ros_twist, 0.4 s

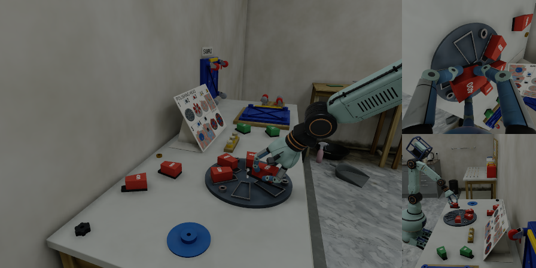R 428 -117 110, 50 -23 -83, 44 -76 48, 42, tips 0 -21 145, 16 9 146, -42 23 148. Base. Camera 396 573 499, 31 -88 -36, -94 -34 0

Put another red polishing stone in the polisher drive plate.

twist: {linear: {x: -0.049, y: -0.076, z: -0.086}, angular: {x: -0.02, y: 0.01, z: -0.42}}
gripper: {position: 0.028}
thumb: {thumb_x: 0.000, thumb_y: 0.000, thumb_z: 0.000}
index: {index_x: 0.000, index_y: 0.000, index_z: 0.000}
middle: {middle_x: 0.000, middle_y: 0.000, middle_z: 0.000}
cmd_vel: {linear: {x: 0.000, y: 0.000}, angular: {z: 0.000}}
